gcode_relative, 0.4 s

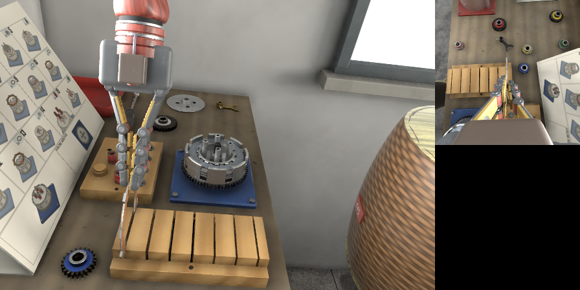R 594 198 945, -8 38 -92, 98 22 0, 2. Base. Camera 432 551 1256, 11 -83 -55, -97 -20 12

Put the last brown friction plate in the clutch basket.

G91 G1 X0.1 Y-0.5 Z16.7 A0.0 B0.0 C0.0 S0.0
